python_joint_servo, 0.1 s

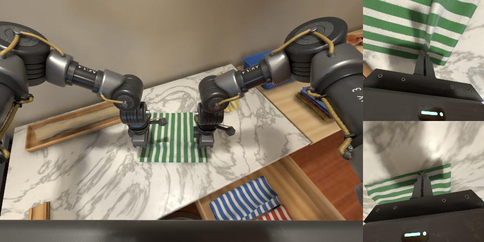R joints 92 7 -125 103 -56 -5 94, 448 -89 846, 0 0 -100, -100 0 0, 2. L joints 92 17 -124 108 -57 -8 88, 449 150 846, 0 0 -100, -100 0 0, 2. Torso joints 780. Base. Head 0 54. Camera 123 0 1466, 58 0 -81, 0 -100 0
right.servo_j([1.613, 0.124, -2.175, 1.806, -0.976, -0.090, 1.644])
right.gripper.move(0.002)
left.servo_j([1.603, 0.292, -2.163, 1.883, -1.003, -0.140, 1.541])
left.gripper.move(0.002)
torso.move(0.780)
base.move(0.000, 0.000, 0.000)
head.move(0.001, 0.950)

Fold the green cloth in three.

right.servo_j([1.600, 0.122, -2.180, 1.794, -0.971, -0.098, 1.635])
right.gripper.move(0.000)
left.servo_j([1.589, 0.291, -2.167, 1.870, -0.997, -0.149, 1.531])
left.gripper.move(0.000)
head.move(0.004, 0.950)
